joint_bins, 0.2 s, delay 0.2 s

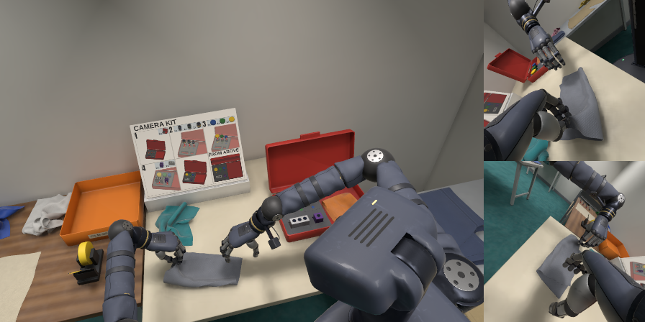R joints 100 18 -114 100 90 -30 8, 474 81 88, 1 3 -100, 26 96 3, 75, tips 15 2 125, 21 92 125, 4 92 125, -13 92 122, -28 94 107. L joints 59 42 -49 60 102 -94 -87, 572 287 60, -1 -8 -100, 16 98 -8, 0, tips 16 -47 121, 24 -58 125, 4 -55 124, -13 -52 122, -28 -54 109. Torso joints 648. Base. Camera -77 249 977, 72 -26 -64, -39 -92 -7

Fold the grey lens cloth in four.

128 128 128 128 128 128 128 199 128 128 128 128 128 128 128 128 128 128 128 128 128 128 128 133 120 124 119 124 123 120 0 128 128 128 128 128 128 128 128 128 128 128 128 128 128 128 128 128 128 128
